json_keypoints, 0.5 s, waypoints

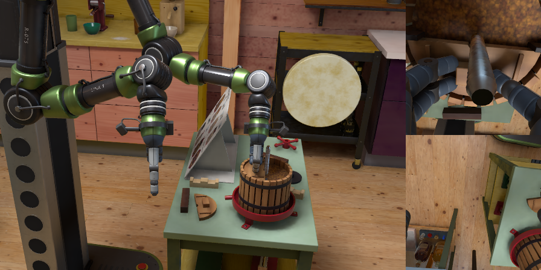R 338 -300 278, 0 0 -100, -26 97 1, 126, tips 0 -75 146, 12 74 147, -12 74 147. L 570 -19 169, 0 1 -100, 6 -100 -1, 29, tips 0 23 145, 12 -23 146, -12 -23 146. Base. Camera 606 -1233 856, -14 89 -44, 99 17 2
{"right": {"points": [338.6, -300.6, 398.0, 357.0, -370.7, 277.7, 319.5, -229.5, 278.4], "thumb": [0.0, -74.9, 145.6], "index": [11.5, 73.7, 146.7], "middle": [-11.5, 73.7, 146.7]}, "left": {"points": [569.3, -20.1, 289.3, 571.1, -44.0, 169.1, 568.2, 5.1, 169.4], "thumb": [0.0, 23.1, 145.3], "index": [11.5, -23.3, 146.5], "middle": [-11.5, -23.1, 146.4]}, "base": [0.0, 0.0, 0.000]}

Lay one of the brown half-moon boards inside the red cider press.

{"right": {"points": [338.5, -300.1, 398.2, 357.0, -370.2, 277.8, 319.5, -229.0, 278.5], "index": [11.5, 73.6, 146.7], "middle": [-11.5, 73.6, 146.7]}, "left": {"points": [570.4, -20.3, 291.0, 571.2, -46.8, 170.9, 568.0, 7.0, 171.1], "thumb": [0.0, 26.1, 145.4], "index": [11.5, -26.6, 146.6], "middle": [-11.5, -26.5, 146.5]}, "base": [-0.7, 0.5, 0.000]}
